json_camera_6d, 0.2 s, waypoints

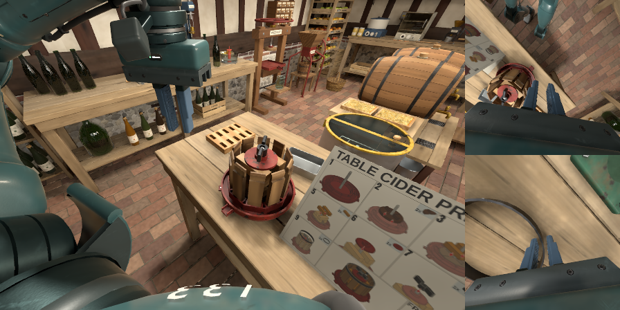R 726 366 353, 0 76 65, -100 6 -7, 18. L -90 -54 309, 0 77 64, -97 -14 18, 18. Base. Head 29 40. Camera 530, 0 -76 -64
{"right": {"position": [0.726, 0.366, 0.353], "rotation": [0.091, 0.643, -0.760, -0.996, 0.057, -0.071], "gripper": 0.018}, "left": {"position": [-0.090, -0.054, 0.309], "rotation": [-0.228, 0.624, -0.748, -0.974, -0.143, 0.178], "gripper": 0.018}, "base": [0.000, 0.000, 0.000], "head": [0.498, 0.701]}

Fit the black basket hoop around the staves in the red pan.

{"right": {"position": [0.726, 0.366, 0.353], "rotation": [0.098, 0.642, -0.760, -0.995, 0.062, -0.077], "gripper": 0.000}, "left": {"position": [-0.090, -0.054, 0.309], "rotation": [-0.230, 0.630, -0.741, -0.973, -0.141, 0.182], "gripper": 0.018}, "base": [0.000, 0.000, 0.000], "head": [0.494, 0.700]}
